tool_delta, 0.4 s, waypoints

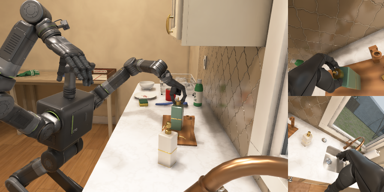R -223 147 666, 0 100 0, 94 0 -35, 96, tips 15 -12 123, 21 106 124, 4 106 125, -13 107 122, -28 104 102. L 191 374 1131, 3 100 1, -97 4 -22, 25, tips 17 -26 123, 24 -68 125, 6 -66 124, -10 -40 59, -21 -40 53. Base. Camera 546, 0 29 96, 100 0 0

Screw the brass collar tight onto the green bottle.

R500500500 L498501507500503594485t500475492i498515496m500511496r500499498l500499498 B500500500
